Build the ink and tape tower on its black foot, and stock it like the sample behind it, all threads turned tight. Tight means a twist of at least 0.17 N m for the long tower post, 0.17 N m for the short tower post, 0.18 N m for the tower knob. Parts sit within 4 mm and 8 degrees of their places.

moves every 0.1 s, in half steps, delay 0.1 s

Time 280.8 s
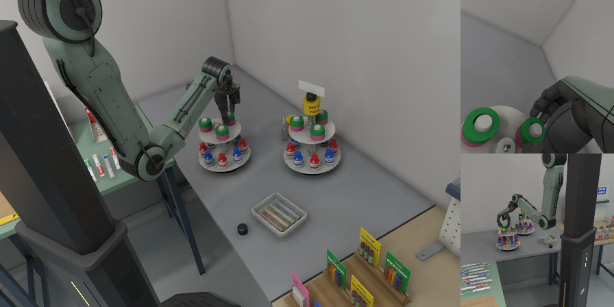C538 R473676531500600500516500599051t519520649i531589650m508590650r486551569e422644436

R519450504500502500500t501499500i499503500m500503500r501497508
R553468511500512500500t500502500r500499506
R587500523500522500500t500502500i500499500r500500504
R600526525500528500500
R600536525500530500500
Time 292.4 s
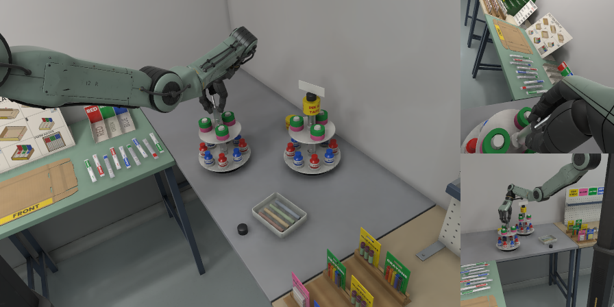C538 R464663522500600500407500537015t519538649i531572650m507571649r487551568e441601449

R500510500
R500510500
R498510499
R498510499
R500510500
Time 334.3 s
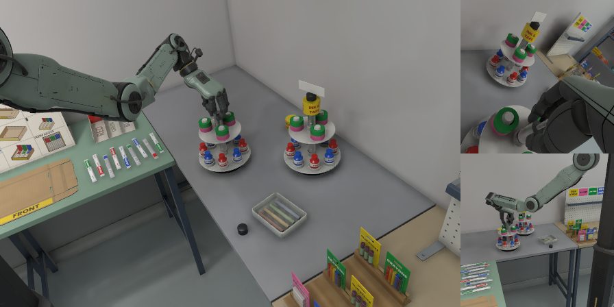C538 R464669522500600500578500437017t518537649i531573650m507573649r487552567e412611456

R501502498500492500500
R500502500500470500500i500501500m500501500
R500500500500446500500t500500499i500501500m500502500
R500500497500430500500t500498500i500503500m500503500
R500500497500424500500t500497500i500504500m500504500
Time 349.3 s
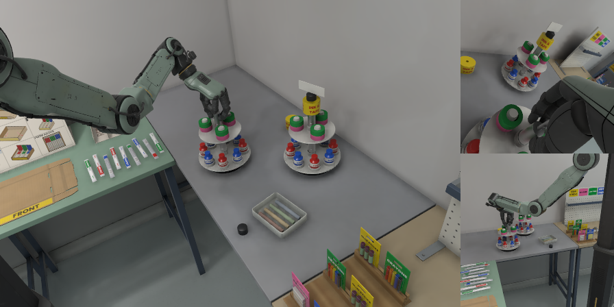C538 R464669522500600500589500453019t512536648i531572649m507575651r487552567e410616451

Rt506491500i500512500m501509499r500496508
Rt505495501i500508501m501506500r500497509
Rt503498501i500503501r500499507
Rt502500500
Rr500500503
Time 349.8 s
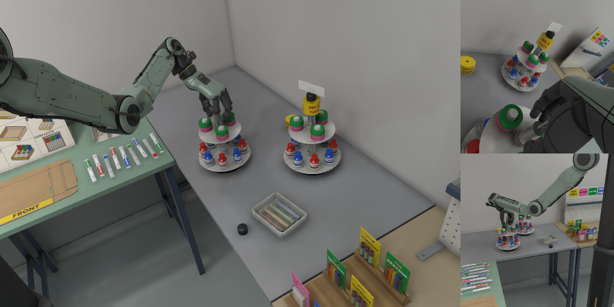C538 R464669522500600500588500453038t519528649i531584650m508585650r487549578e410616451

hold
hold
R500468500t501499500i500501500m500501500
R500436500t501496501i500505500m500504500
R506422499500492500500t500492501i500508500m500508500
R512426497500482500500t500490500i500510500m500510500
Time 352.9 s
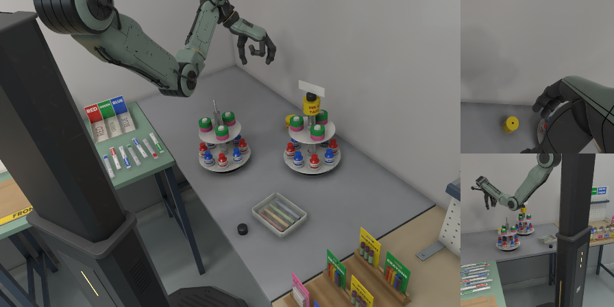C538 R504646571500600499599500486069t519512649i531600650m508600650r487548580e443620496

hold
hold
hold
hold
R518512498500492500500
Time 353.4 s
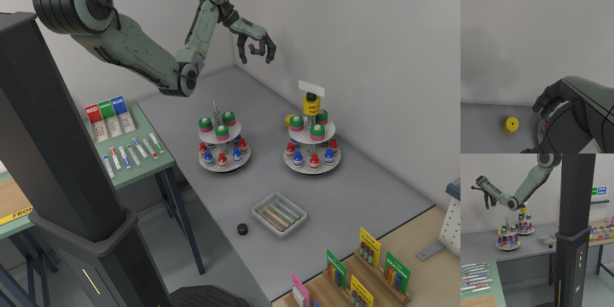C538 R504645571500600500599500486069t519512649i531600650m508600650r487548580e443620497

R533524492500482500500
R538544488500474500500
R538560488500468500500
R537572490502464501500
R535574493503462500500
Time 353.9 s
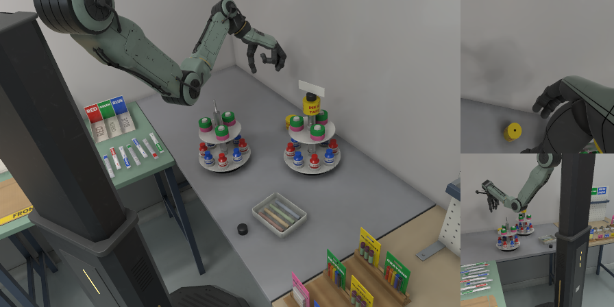C538 R513656569500600499600500508069t519512649i531600650m508600650r487548580e446624490

R535574493501462498500
R534572490501464498500
R534572490503464500500
R534574490503462500500
R533576492500462500500
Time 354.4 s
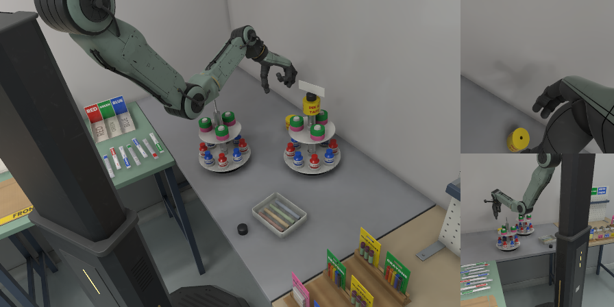C538 R522676567500600499591500542069t519512649i531600650m508600650r487548580e449629480

R533574492500464500500
R533572492503464500500
R532572493503464500500
R529570494503466500500
R525562493503468500500
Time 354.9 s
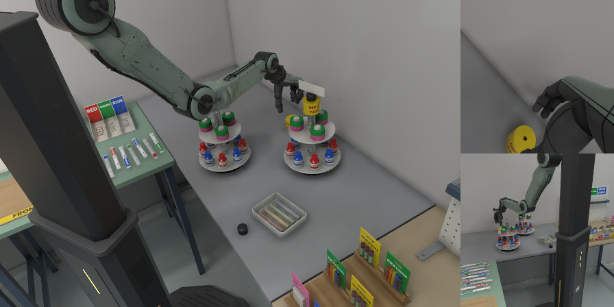C538 R532698565500600499569501573069t519512649i531600650m508600650r487548580e457627477

R515538496
R506512499501494498500
hold
R498500499500500500500
hold
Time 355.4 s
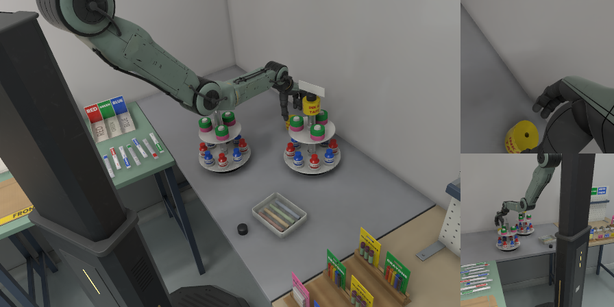C538 R534703564501600500562500578069t519512649i531600650m508600650r487548580e460625478

R500502500
R500506497
R501508496
R500508497
R500508500
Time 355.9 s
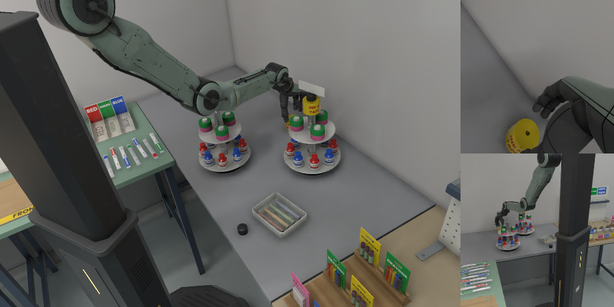C538 R534704563500600500562500578069t519512649i531600650m508600650r487548580e461625478

R500510500
R500510500
R500510500
R500508500
R500510500
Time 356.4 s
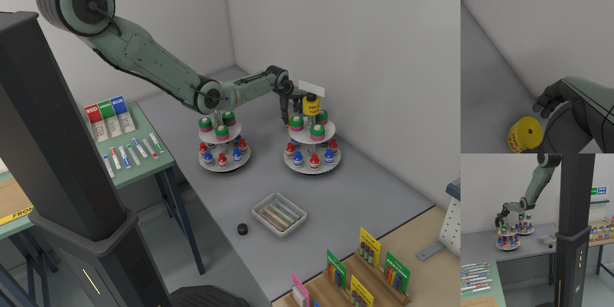C538 R534707564500600500562500578069t519512649i531600650m508600650r487548580e461624478

R500510500
R502508501
R500510500
R500510500
R500510500
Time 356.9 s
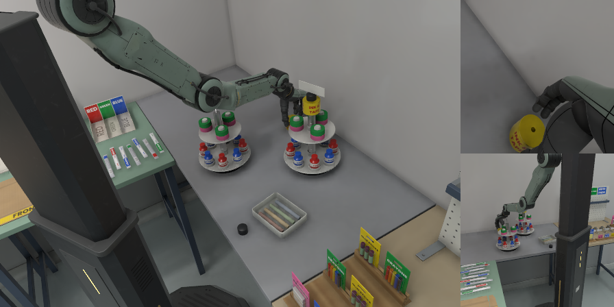C538 R534710563500600500562500578069t519512649i531600650m508600650r487548580e462623479

R500510500
R498510499
R498508499
R500508500
hold
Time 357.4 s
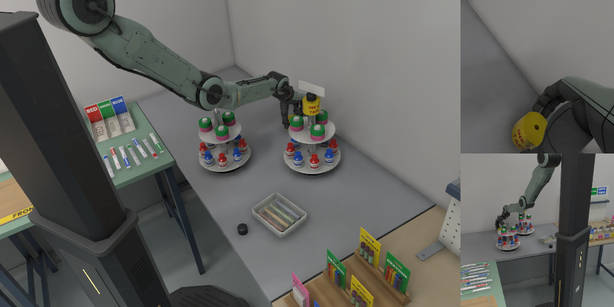C538 R534713563500600500562500578069t519512649i531600650m508600650r487548580e463623480

hold
hold
Rt500504500i500497500m500496500
Rt500506500i500495500m500495500
Rm500494500
Rt500504500i500495500m500494500
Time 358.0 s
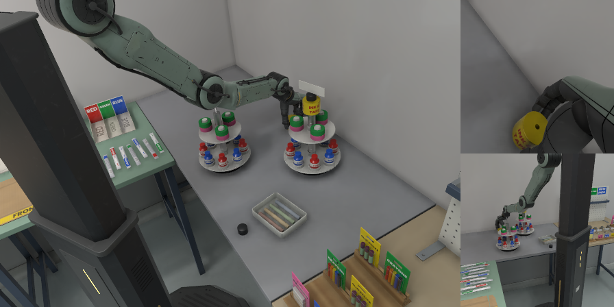C538 R534713563500600500562500578063t519515649i531597650m508597650r487548580e463622480

Rt500504500i500495500m500494500
Ri500495500m500494500
Rt500504500i500494500m500494500
Rt500499500i500494500m500499500
Rt500502499i500499499m500498499
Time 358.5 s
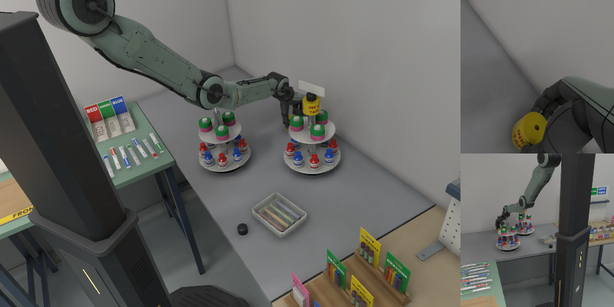C538 R534713563500600500562500578051t520519649i531590650m508589651r487548580e463622480

Rt500510498i499497499m500495498r500500498
Rt501518497i499495499m500492498r500500496
Rt501521497i499491499m500490498
R499482502m500490497r500500496
R499452502t501520497i499490498m500489497r500500497
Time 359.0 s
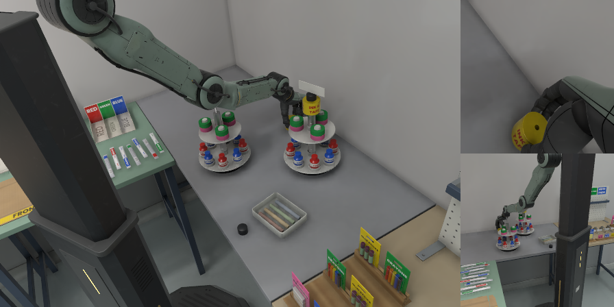C538 R534713563500600500562500578048t520521648i531589650m508588650r487548576e463623480

R493426503r500500497
R485412507500498500500r500501497
R477404511499496502500
R474398516499496502500r500501497
R469398519499496502500
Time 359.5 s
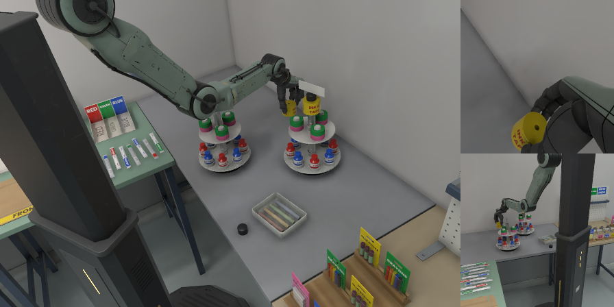C538 R531693565501600500561500579048t519521649i531588650m508587650r487549571e457627476

R466396520499494502500r500501497
R466396520
R465396522500496500500
R465402522499496502500r500501499
R467414518499496502500
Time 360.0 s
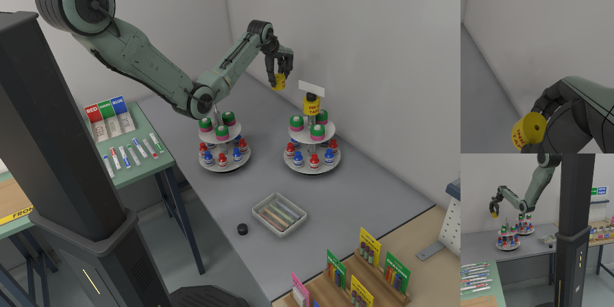C538 R521662571501600500558499581048t519521649i531588650m508587650r487551568e455627479

R474434516499496502500
R486466510
hold
R500500500
hold
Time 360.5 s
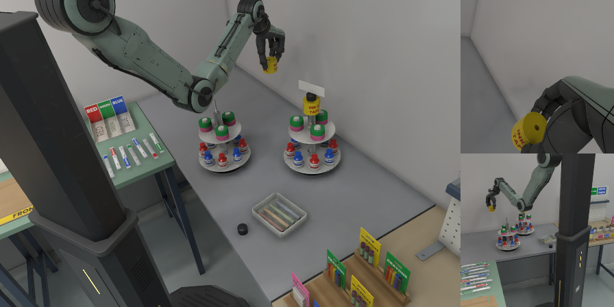C538 R516651573500600500556500583048t519521649i531588650m508587650r487551567e455625482

B499500500
B493500500
B483500500
B473500500
B464500499
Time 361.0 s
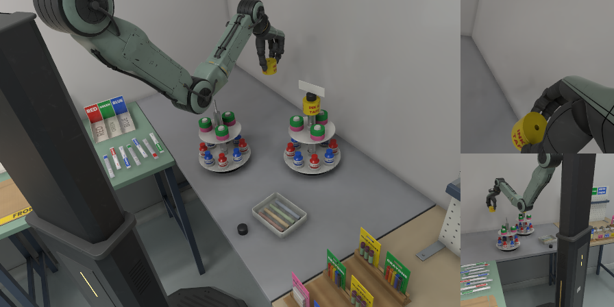C538 R515652571500600499556501583048t519521649i531588650m508587650r487551567e453625479

B456500499
B450500499
B445500500
B442500500
B442500499
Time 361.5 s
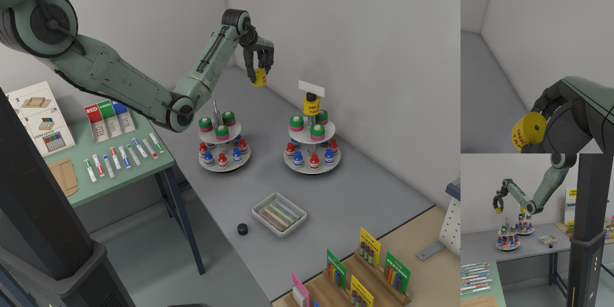C538 R503651549500600500557500582048t519521649i531588650m508587650r487551567e441625458

B443500499
B445500499
B450500499
B457500499
B464500500
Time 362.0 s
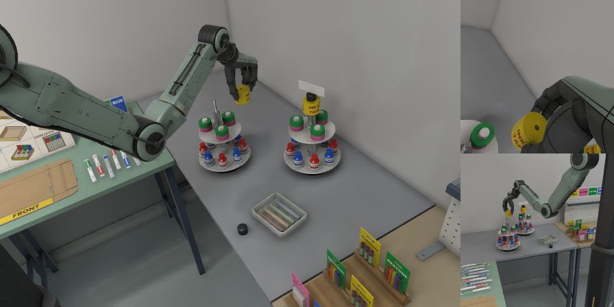C538 R488651522500600500557500582048t519521649i531588650m508587650r487551567e426625431

B473500500
B483500500
hold
hold
hold
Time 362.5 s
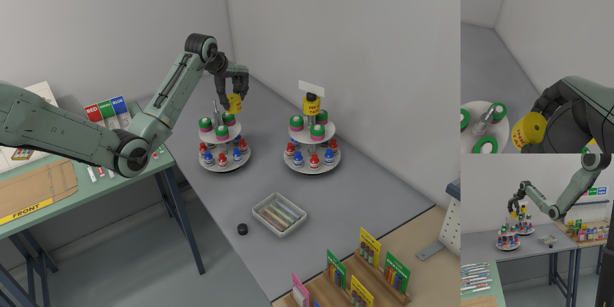C538 R481650510500600500557500582048t519521649i531588650m508587650r487551567e419625420

hold
hold
hold
R481476509500498500500
R463456525500496500500
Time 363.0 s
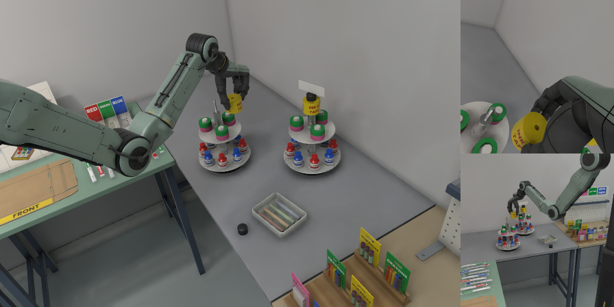C538 R481651511500600500557500582048t519521649i531588650m508587650r487551567e420625421

R443446538500494500500t503520497
R431454542500492500500
R438484535500492500500
R455518525499492502500
R479522512
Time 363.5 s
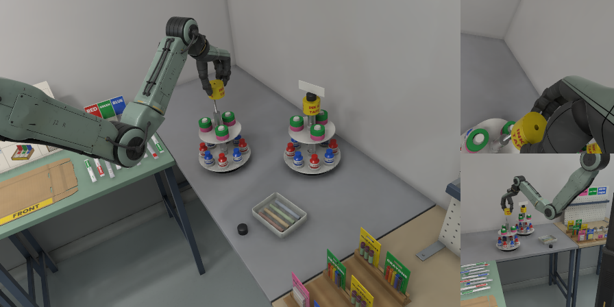C538 R467641520500600500552500585048t521521649i531588650m508587650r487551567e416623427

R495510504t500520496
hold
hold
hold
hold
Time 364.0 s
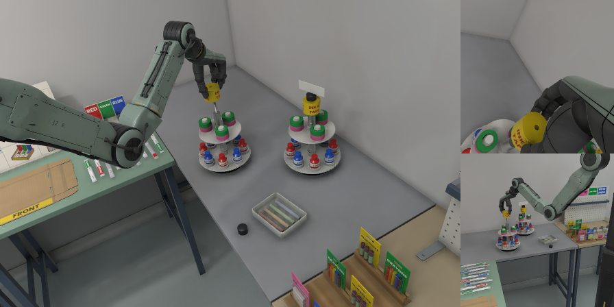C538 R464644521499600500550501586048t520521649i531588650m508587650r487551567e414624427

R503502500
R504506501
R504508501
R503510500501500498500
R500510500
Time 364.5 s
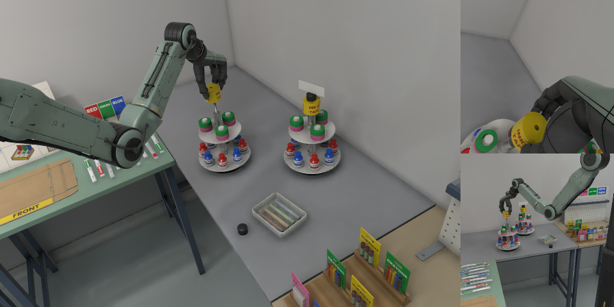C538 R465645522499600500550501586048t520521649i531588650m508587650r487551567e414624426

R498510499
R498510499
R500510500
R500510500
R500510500
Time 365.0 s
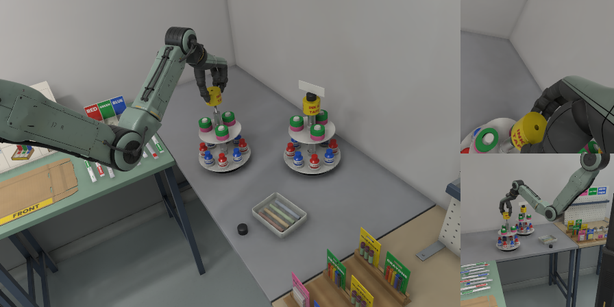C538 R465648522500600500550500586048t520521649i531588650m508587650r487551567e414625425

R500510500
R500510500
R500510500
R500510500
R500510500
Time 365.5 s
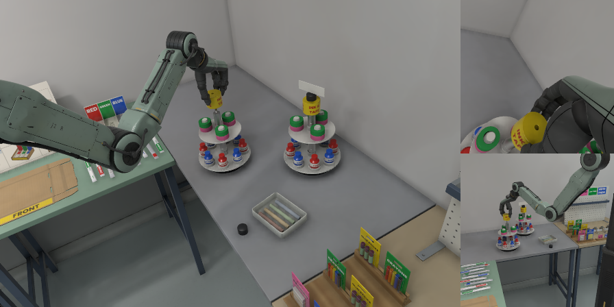C538 R465651522500600500550500586048t520521649i531588650m508587650r487551567e413626424

R498510499
R498510499
R500510500
R500510500
R500510500
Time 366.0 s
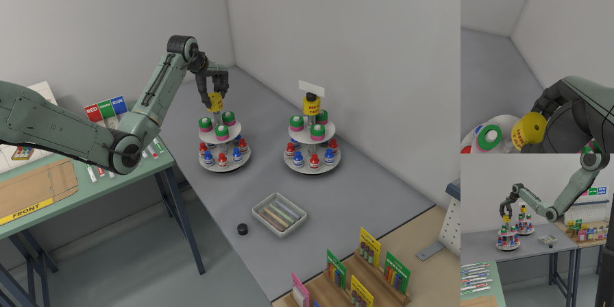C538 R465654522500600500550500586048t520521649i531588650m508587650r487551567e413626424

R500510500
R500510500
R500510500
R500510500
R501510498
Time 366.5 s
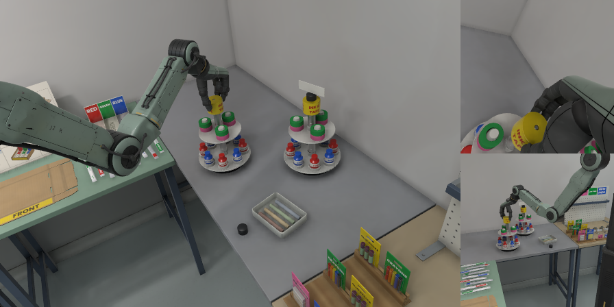C538 R465656522500600500550500586048t520521649i531588650m508587650r487551567e412627423

R500510497
R498508499
hold
hold
R500500500t500516498i499492499m500492498
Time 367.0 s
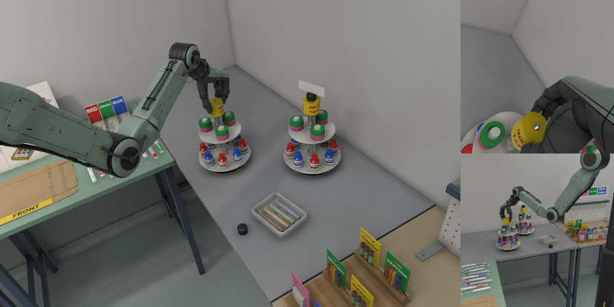C538 R465659522500600500550500586048t520521649i531588650m508587650r487551567e412627422

R500500500500502500500t500506499i500497499m500497499
Rt500499500i500501500m500501500
R500500500500498500500
R500500500500498500500i500501500
Rt500499500i500501500m500501500
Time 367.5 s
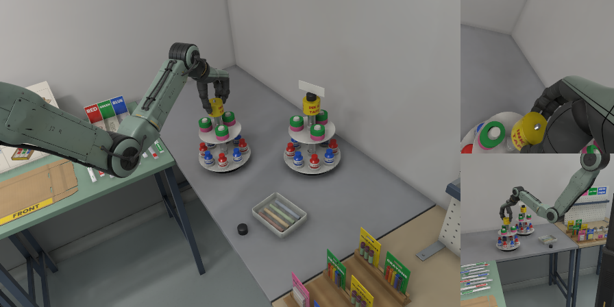C538 R465658522500600500550500586052t520519649i531590650m508589650r487551567e412627422

Rt500498500i500503500m500503500
R500494500t500494500i500506500m500508500r500499503
R501466498t500494500i500507500m500509500r500498507
R501440491t500497500r500498509
R504434466500496500500r500498507
R511448437499492502500i499501500r500499505
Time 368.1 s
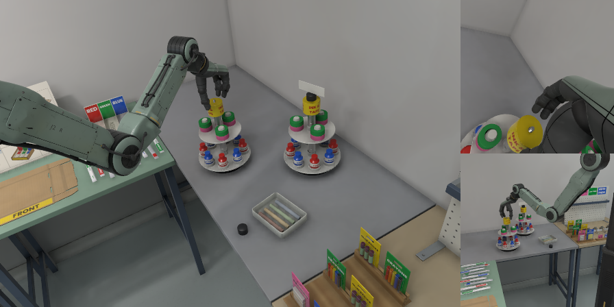C538 R465652521500600500550499586066t520513649i531598650m508598650r487549574e413626423

R515486414499492502500r500500503
R515524403499492502500
R514548404499492502500r500500501
R514558409498492499500
R514562412498492499500
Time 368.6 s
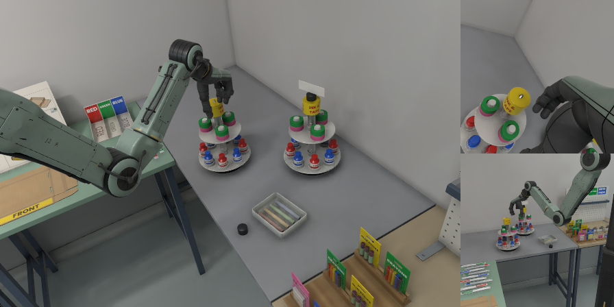C538 R468651499500600501544499590067t520513649i530598650m508599650r487548579e412633410

R513564413499492502500
R513566416499492502500
R513568416499492502500
R512570418500492500500
R511570419498492499500
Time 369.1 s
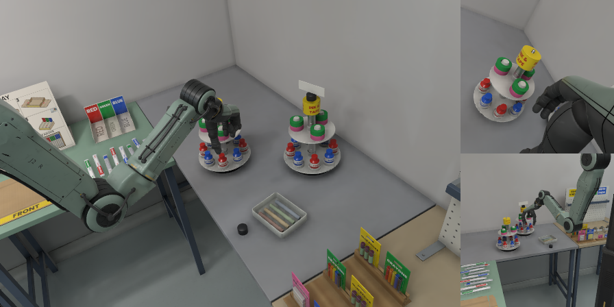C538 R472668475500600500537500593067t520513649i530598650m508599650r487548579e405640392

R513570421498492499500
R513570421500492500500
R513572421500492500500
R512572422498492499500
R512574422497494500500
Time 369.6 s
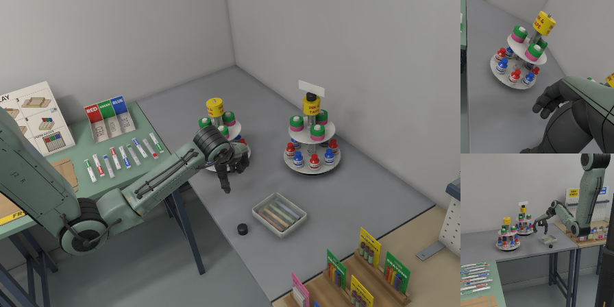C538 R475688453500600501529499596067t520513649i530598650m508599650r487548579e397643381

R511572427499494502500
R509564435500494500500
R508554447498494499500
R504532471498496499500
R501510491
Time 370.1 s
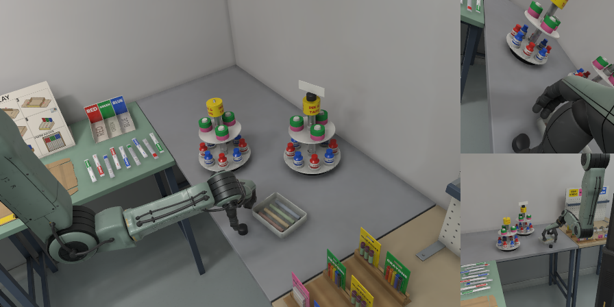C538 R478706434500600500523500597067t520513649i530598650m508599650r487548579e395644377

hold
hold
R502522501t499502500i500498500m500498499
R502544501t499506500i500495500m500494499
R502546501t500509500i500491500m500491500
